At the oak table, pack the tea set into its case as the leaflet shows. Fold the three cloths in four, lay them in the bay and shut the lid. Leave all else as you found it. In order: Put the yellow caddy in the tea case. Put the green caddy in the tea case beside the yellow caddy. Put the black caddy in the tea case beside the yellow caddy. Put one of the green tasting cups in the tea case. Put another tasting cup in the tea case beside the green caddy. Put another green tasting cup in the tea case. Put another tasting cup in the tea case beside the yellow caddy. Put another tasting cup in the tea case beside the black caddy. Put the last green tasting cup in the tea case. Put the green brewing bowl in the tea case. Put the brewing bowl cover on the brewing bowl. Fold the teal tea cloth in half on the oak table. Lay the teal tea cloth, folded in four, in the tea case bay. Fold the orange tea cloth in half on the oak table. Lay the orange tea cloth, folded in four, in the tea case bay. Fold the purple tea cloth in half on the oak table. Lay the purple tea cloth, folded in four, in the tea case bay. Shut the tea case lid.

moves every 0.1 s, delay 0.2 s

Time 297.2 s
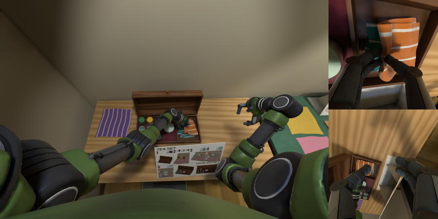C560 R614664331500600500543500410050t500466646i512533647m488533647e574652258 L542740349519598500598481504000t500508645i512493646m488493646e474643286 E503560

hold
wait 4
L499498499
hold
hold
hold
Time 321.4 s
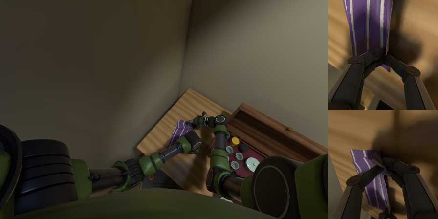C560 R554725344464592515585539464000t500494645i512506646m488506647e563654251 L536725302464592515585539464000t500506645i512495647m488495646e467653257 E503560

Rt500495501i500505500m500505500 Lt500506501i500495500m500495501
R499499499t500499500i500501500m500501500 Lt500502500
Rt500497500i500503500m500503500 L500498500t500503500i500497500m500497500
R501498498 L501498499t500503500
R503497498t500496500i500504500m500504500 L503497498t500505500i500495500m500495500
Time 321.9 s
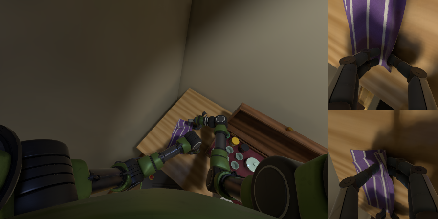C560 R554725344464592515585539464014t500484645i512515646m488515646e563654252 L536725301464592515585539464014t500516645i512485646m488485646e467653257 E503560

R505497497t500495500i500505500m500505500 L505497496t500505500i500495500m500495500
R507497496 L507497496
R509497494t500496500i500504500m500504500 L509498495t500504500i500496500m500496500
R511496494i500503500m500503500 L511497494t500502500
R512495494 L512495493
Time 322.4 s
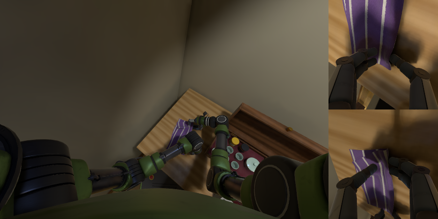C560 R556724344464592515585539464025t500478645i512520647m488520646e563654251 L538724301464592515585539464025t500522645i512480646m488480646e468652257 E503560

R512492494 L512492494
R510488494 L509487495
R506483496t500499500i500501500m500501500 L506483496t500501500i500499500m500499500
R503480498499501499500 L502478497500499498500
R501478500499501497500t500498500i500502500m500502500 L498472499499497496500t500504500i500497500m500497500
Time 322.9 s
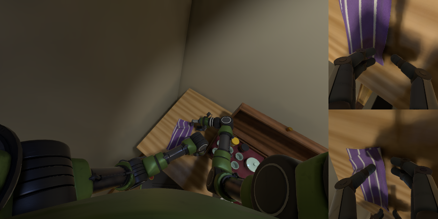C560 R561722341464592515585539464030t500476645i512523647m488523646e563654250 L543722299464592515585539464030t500524645i512477646m488477647e471652258 E503560

R501473502498502495500 L494462501499495492500t500503500
R501467503497502494500t500497500i500503500m500503500 L491452502499493490500t500504500i500496500m500496500
R501462504496503494500 L487447505499490489500
R502460503496503493500t500497500i500503500m500503500 L484448509499488490500t500503500i500497500m500497500
R503460502496504493500 L478456515499485492500
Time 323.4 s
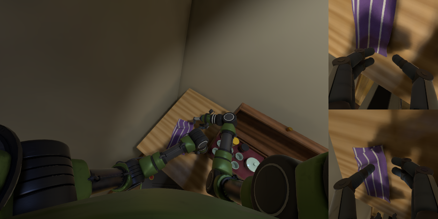C560 R563711342469594514586534462034t500474645i512525647m488525647e562655248 L543708298471595513589532468036t500527645i512474646m488474647e467653256 E503560

R504460501496505494500t500498500i500503500m500503500 L474463520499483493500t500502500i500498500m500498500
R506461499496507494500i500502500m500502500 L471469523500482494500i500498500
R508461497496508494500t500498500i500502500m500502500 L471471525500481495500t500502500i500498500m500498500
R509462495496509494500 L470473524500481495500
R510462495496509495500t500498500i500502500m500502500 L470473525500481495500t500502500i500498500m500498500
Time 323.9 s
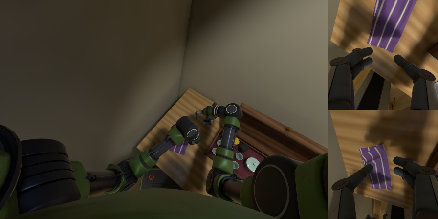C560 R565694343479597509586523454041t500471645i512529647m488529647e562655249 L534689305482598506598518489043t500531645i512471646m488471647e460654254 E503560

R510462495497509495500i500501500m500501500 L470472524501481495500
R511462495497509495500t500498500i500502500m500502500 L470472525501481495500t500502500i500498500m500498500
R511462494496510494500 L470472524500481495500
R511463494496510494500t500498500i500502500m500502500 L470473524500481495500i500498500m500498500
R510462494496510495500 L471472524500481495500t500501500
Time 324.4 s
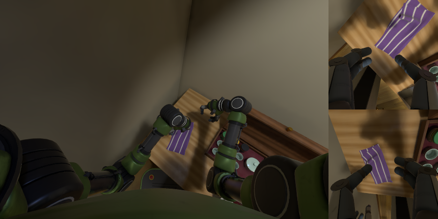C560 R570677341488599507580513442045t500468645i512530647m488530647e563654251 L521677316489599502598510518047t500533645i512469646m488469647e456654254 E503560

R510463494496509495500 L471473524501482495500t500501500m500498500
R509467495497508495500i500501500m500501500 L474476521501484496500i500499500
R507473496497507496500 L478480517500487497500t500501500
R505481497498505497500 L485485512500490498500
R503486497498503498500 L490490508500493498500
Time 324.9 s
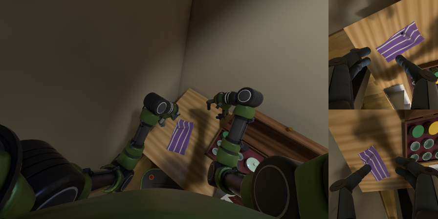C560 R575661339497600502571504430048t500467645i512532647m488532647e565653257 L509665327498600500589502545051t500534645i512467646m488467647e456654256 E503560

R501493498499502499500 L494495504
R500496498
hold
hold
hold
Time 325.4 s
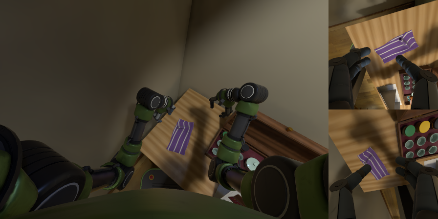C560 R577656338500600500567500426049t500467645i512533647m488533647e566653260 L504661331500600500584500554051t500535645i512467646m488466647e456654259 E503560

R500498499 L500497499
R500492499e500492501 L500492499e500492500
R499483499e500483500 L500483499e500484500
R499474499e500476501 L499475499e500476500
R499469499e501473504 L499469498e501474503
R499468499e501473504 L499468498e502474503
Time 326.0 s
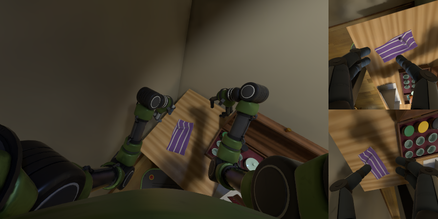C560 R577655338500600500567500426049t500467645i512533647m488533647e566654260 L504661331500600500585500553051t500535645i512467646m488466647e456655259 E503560

R499472499e501474502 L500471499e501474502
R499474499e500474500 L500474500e500474501
R500474499e500474500 L499474499e500474500
R500473499e500474501 L499474499e500474500
R499475498e500474500 L499475498e500475499
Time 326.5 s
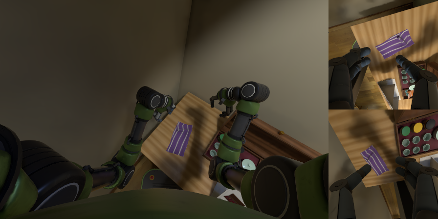C560 R577654338500600500567500426049t500467645i512533647m488533647e567654261 L504659331500600500585500553051t500535645i512467646m488466647e456655260 E503560

R499480498e499476496 L499480499e498475497
Re498483496 Le498483497
hold
hold
hold
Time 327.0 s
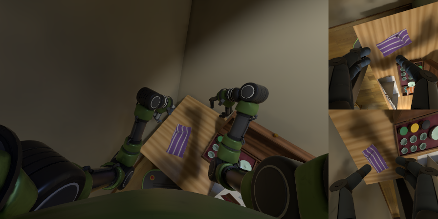C560 R577656338500600500567500426049t500467645i512533647m488533647e566653260 L504661331500600500585500553051t500535645i512467646m488466647e456654259 E503560

hold
hold
hold
B499496495
B497488486
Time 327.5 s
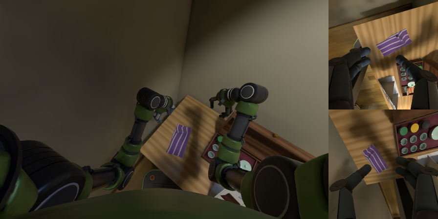C560 R577656338500600500567500426049t500467645i512533647m488533647e566653260 L504661331500600500585500553051t500535645i512467646m488466647e456654258 E503560

B495479475
B493470464
B491462454
B488454445
B486449438
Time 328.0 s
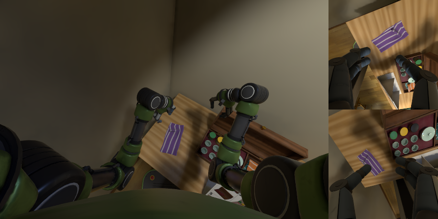C560 R578656337500600500567499426049t500467645i512533647m488533647e566653261 L505661331501600500585500553051t500535645i512467646m488466647e456654257 E503560

B485445432
B484441428
B483439425
B482438423
B482438423
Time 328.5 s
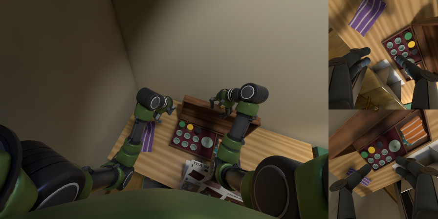C560 R577656337500600500567500426049t500467645i512533647m488533647e562653262 L504661330500600500585500553051t500535645i512467646m488466647e452654257 E503560

B483439425
B484443430
L498499498 B485447435
R496498499 B487452441
B489459449
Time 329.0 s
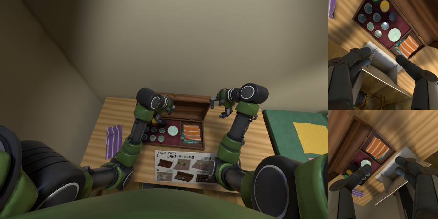C560 R576656337499600500567500426049t500467645i512533647m488533647e561653262 L503661331500600500585500553051t500535645i512467646m488466647e451654257 E503560

B492467459
B494474469
B496483479
B498492490
hold
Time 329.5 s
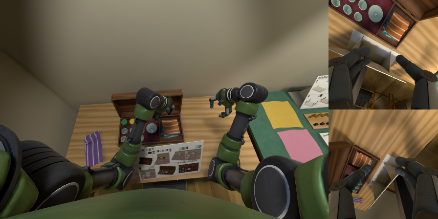C560 R576656338499600500567500426049t500467645i512533647m488533647e563653262 L503661331500600500584500553051t500535645i512467646m488466647e453654259 E503560

hold
hold
hold
hold
hold
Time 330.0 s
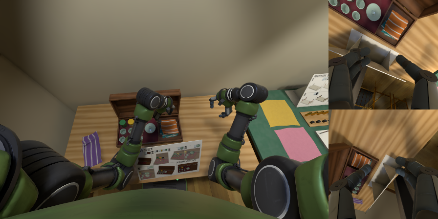C560 R577656338500600500567500426049t500467645i512533647m488533647e568653260 L504661331500600500585500553051t500535645i512467646m488466647e457654258 E503560

hold
hold
hold
L488501498500497500500
L477503497500494500500
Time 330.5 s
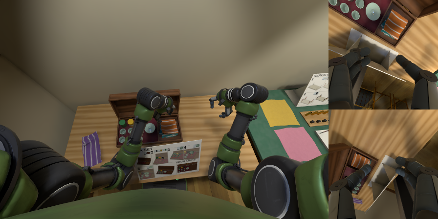C560 R577656338500600500567500426049t500467645i512533647m488533647e566653260 L504661331500600500585500553051t500535645i512467646m488466647e456654259 E503560

L461505496500490500500
L449506495500488500500
L441508495500486500500
L439508494500485500500
L439509495500485501500
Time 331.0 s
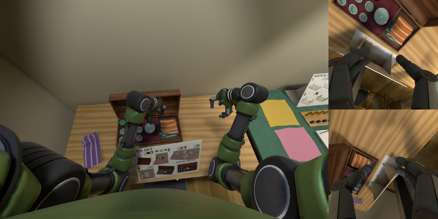C560 R577656338500600500567500426049t500467645i512533647m488533647e566653260 L490663330501600499577500563051t500535645i512467646m488466647e452655253 E503560

L440508495500485501500
L440508495501485501500
L440508495501485501500
L439509494500485501500
L439508495500484501500
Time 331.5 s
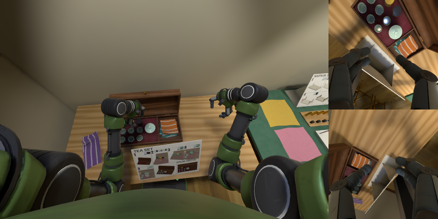C560 R577656338500600500567500426049t500467645i512533647m488533647e567653260 L466666328501600500563500578051t500535645i512467646m488466647e449655241 E503560

L439508495500484501500
L439508495500485501500
L439509495500485501500
L440510495500485501500
L441513494500485501500
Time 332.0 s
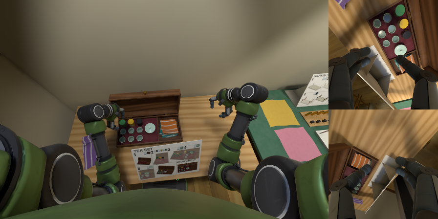C560 R577656338500600500567500426049t500467645i512533647m488533647e567653261 L437671326501600500540500591051t500535645i512467646m488466647e453654237 E503560

L443518493500485501500
L446525490500485501500
L450532488500485501500
L454537486500485501500
L456540486500485501500
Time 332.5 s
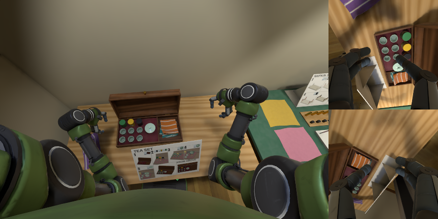C560 R577656338500600500567500426049t500467645i512533647m488533647e567653260 L412679323501600500518500598051t500535645i512467646m488466647e455654240 E503560

L456540486500485501500
L456540486500485501500
L455540486500486501500
L456540486500486501500
L456539486500486501500
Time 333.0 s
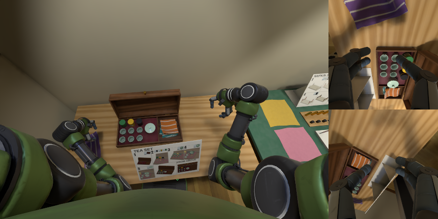C560 R577656338500600500567500426049t500467645i512533647m488533647e567653261 L392696317501600500495500600051t500535645i512467646m488466647e456655242 E503560

L456539486500485501500
L457541486500485501500
L460543486500487501500
L470548488500489501500
L479553489500492501500
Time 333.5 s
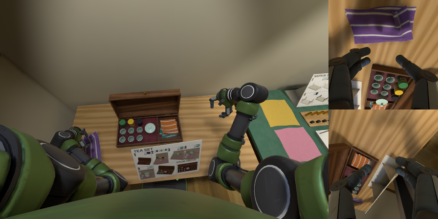C560 R577656338500600500567500426049t500467645i512533647m488533647e567653260 L373714311501600500473500596051t500535645i512467646m488466647e450655247 E503560

L487557491499494501500
L491557492499496501500
L495550495
L497542496
L499530497501499501500
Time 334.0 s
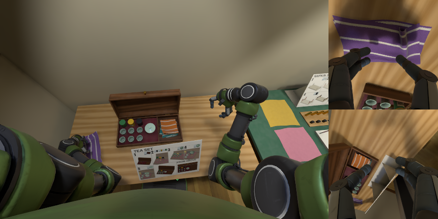C560 R577656338500600500567500426049t500467645i512533647m488533647e567653260 L365738307501600500463501593051t500535645i512467646m488466647e443655251 E503560

L500521498
L501514499
L501510499
L501507499
L500505499
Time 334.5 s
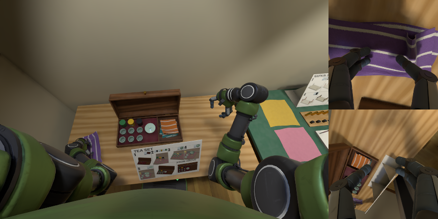C560 R577656338500600500567500426049t500467645i512533647m488533647e567653260 L364750306500600500462500593051t500535645i512467646m488466647e438654253 E503560

L500504499
hold
L500502499
hold
hold
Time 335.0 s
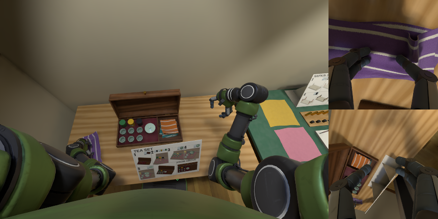C560 R577656338500600500567500426049t500467645i512533647m488533647e567653261 L364752306500600500462500592052t500535645i512466646m488466646e436654254 E503560

L501502499t500496500i500504500m500504500
Lt500495500m500505500
L501502499
Lt500495500i500505500m500505500
Lt500495500m500505500
Lt500495500i500504500
Lt500495500i500504500m500505500
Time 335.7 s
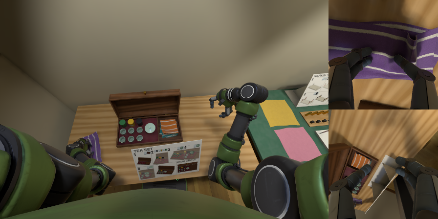C560 R577656338500600500567500426049t500467645i512533647m488533647e567653261 L364752307500600500462500593043t500530645i512470646m488470646e436654254 E503560

Lt500495500i500504500
Lt500495500i500504500m500504500
Lt500495500i500504500m500504500
Lt500495500i500504500m500504500
Lt500496500i500504500m500504500
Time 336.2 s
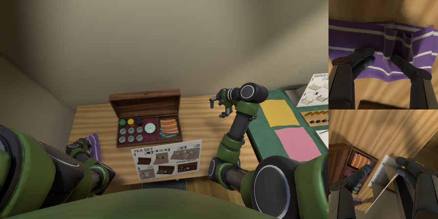C560 R577656338500600500567500426049t500467645i512533647m488533647e567653261 L364752307500600500462500593031t500523645i512475646m488475646e436654254 E503560

Lt500496500i500504500m500504500
Lt500496500i500504500m500504500
Lt500496500i500504500m500504500
Lt500496500m500504500
Lt500496500i500504500m500504500
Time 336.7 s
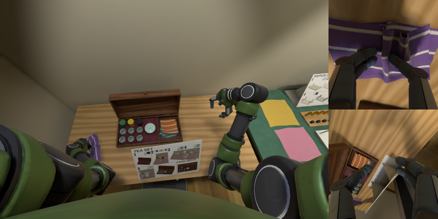C560 R577656338500600500567500426049t500467645i512533647m488533647e567653261 L364752307500600500462499593021t500518645i512480646m488480646e436654254 E503560

Lt500496501m500504501
Lt500496501i500504501m500504501
Lt500496500m500504500
Lt500494500i500504500m500505500
Lt500494500i500505500m500505500
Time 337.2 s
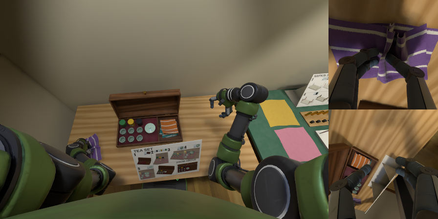C560 R577656338500600500567500426049t500467645i512533647m488533647e567653261 L364752307500600501462499593011t500512646i512484647m488485647e436654254 E503560

Lt500495500i500505500m500505500
Lt500494500i500505500m500505500
Lt500499500i500506500m500506500
Lt500499499i500506499m500507499
Li500507499m500503499
Li500508499
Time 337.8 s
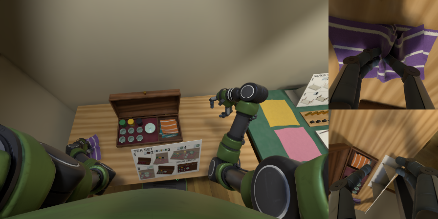C560 R577656338500600500567500426049t500467645i512533647m488533647e567653261 L363752307500600500462499593002t500508647i512489648m488489648e436654254 E503560

hold
Lt500489495i500508496m500510496
Lt500479489i500515492m500517492
Lt500472483i500521488m500523488
Li500521489m500522489
hold
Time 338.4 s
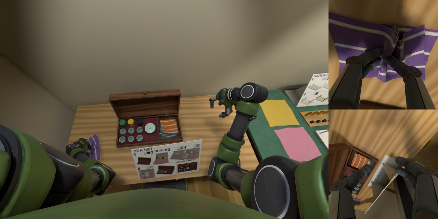C560 R577656338500600500567500426049t500467645i512533647m488533647e567653261 L364752307500600500462500592000t500508646i512492647m488491647e436654254 E503560

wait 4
L501500499
L501497499
L501493499
L501489499
L501484499t500475485
L501480499
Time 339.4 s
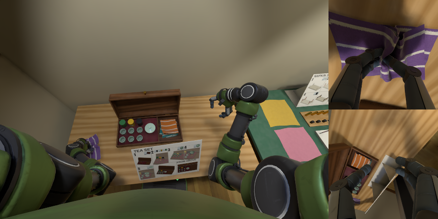C560 R577656338500600500567500426049t500467645i512533647m488533647e567653260 L364751306500600500462500593000t500506645i512493647m488492647e437654254 E503560

L501479499
L500478500
L499474501
L500469501
L501465502500501500500
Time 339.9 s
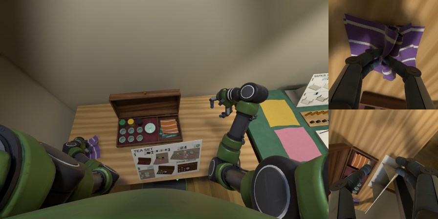C560 R577656338500600500567500426049t500467645i512533647m488533647e567653261 L364744306500600500462500593000t500506645i512493647m488492647e441654252 E503560

L502463503500502500500
L503462504500504500500
L504463505500506499500
L506464506500507499500
L508465507500509500500
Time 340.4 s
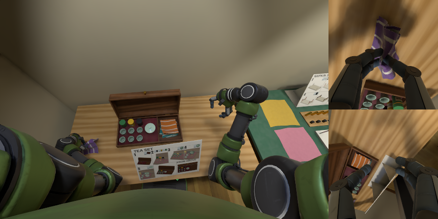C560 R577656338500600500567500426049t500467645i512533647m488533647e567653260 L364728308500600500464500593000t500506645i512493647m488492647e445655250 E503560

L513468510500512500500
L517472512500516500500
L521476514500519500500
L524478514500520500500
L525479514500520499500
